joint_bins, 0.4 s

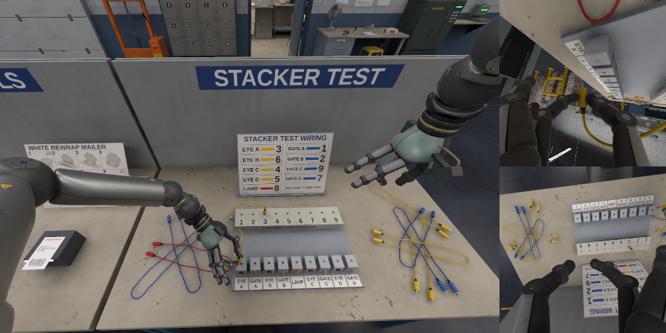R joints -18 135 24 119 -65 35 54, 443 -346 436, 0 0 -100, 0 100 0, 23, tips 0 -21 145, 23 103 129, 0 19 146, -23 103 129. L joints 82 37 -124 98 -29 35 -51, 372 45 127, -45 -65 -62, 87 -48 -12, 9, tips 0 14 145, 23 -78 145, 0 -13 147, -23 -78 145. Torso joints 923. Base. Head 0 45. Camera 137 -1 792, 70 0 -71, 0 -100 0

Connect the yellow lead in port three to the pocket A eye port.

128 128 128 128 128 128 128 46 128 128 128 128 128 128 128 128 128 128 128 128 117 124 122 114 147 133 87 0 128 128 128 128 128 128 128 128 128 128 128 128 128 128 128 128 128 128
